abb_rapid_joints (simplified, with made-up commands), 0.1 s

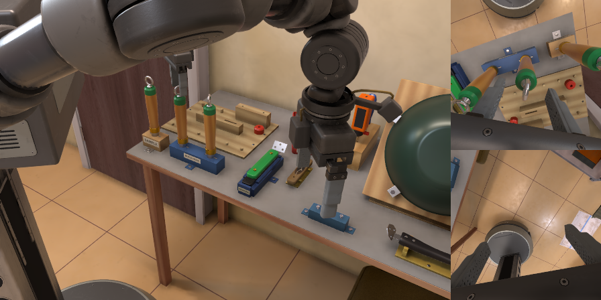R joints 126 35 -127 97 -72 27 147, 544 -325 369, 0 0 -100, 0 -100 0, 110. L joints 109 50 -116 141 -74 -1 -165, 362 310 239, 0 0 -100, -29 96 0, 60. Torso joints 764. Base. Camera 337 -793 771, 12 81 -57, 99 -14 0
T_ROB_R: MoveAbsJ [126.3,35.2,-127.2,97.2,-72.0,26.9,146.7], v10, fine, tool0;
T_ROB_R: g_MoveTo 110.0;
T_ROB_L: MoveAbsJ [108.6,49.7,-115.9,140.9,-73.6,-1.3,-164.8], v10, fine, tool0;
T_ROB_L: g_MoveTo 59.9;
Set_torso [763.8];
Set_base [0.0,0.0,0.0];

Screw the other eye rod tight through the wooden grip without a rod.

T_ROB_R: MoveAbsJ [126.2,35.3,-127.2,97.3,-71.9,26.8,146.8], v10, fine, tool0;
T_ROB_L: MoveAbsJ [116.6,49.1,-118.4,142.4,-71.9,4.4,-163.4], v400, fine, tool0;
T_ROB_L: g_MoveTo 60.6;
Set_torso [765.2];
Set_base [-0.3,0.0,0.0];
